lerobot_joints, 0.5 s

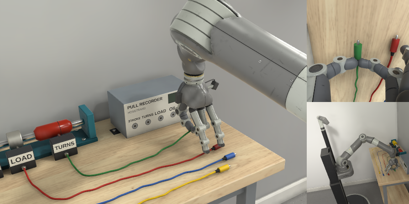R joints -26 60 -59 89 38 73 117, 674 -117 37, 5 0 -100, -100 9 -5, 0, tips 0 -12 157, 30 103 172, 0 9 159, -30 103 171. Torso joints 756. Camera -81 598 624, 73 -54 -42, -62 -78 -5
{"j1.pos": -26.3, "j2.pos": 60.3, "j3.pos": -59.0, "j4.pos": 89.0, "j5.pos": 37.8, "j6.pos": 73.0, "j7.pos": 117.4, "grip.pos": 0, "thumb_x.pos": 0.0, "thumb_y.pos": -12.4, "thumb_z.pos": 156.7, "index_x.pos": 30.3, "index_y.pos": 102.6, "index_z.pos": 172.0, "middle_x.pos": 0.0, "middle_y.pos": 9.1, "middle_z.pos": 159.1, "ring_x.pos": -30.3, "ring_y.pos": 103.1, "ring_z.pos": 171.5, "t1.pos": 755.6}

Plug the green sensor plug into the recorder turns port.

{"j1.pos": -31.7, "j2.pos": 47.9, "j3.pos": -54.6, "j4.pos": 102.2, "j5.pos": 49.9, "j6.pos": 49.1, "j7.pos": 91.6, "grip.pos": 0, "thumb_x.pos": 0.0, "thumb_y.pos": -0.4, "thumb_z.pos": 150.3, "index_x.pos": 30.3, "index_y.pos": 101.7, "index_z.pos": 172.5, "middle_x.pos": 0.0, "middle_y.pos": -10.8, "middle_z.pos": 147.6, "ring_x.pos": -30.3, "ring_y.pos": 101.9, "ring_z.pos": 172.9, "t1.pos": 755.7}
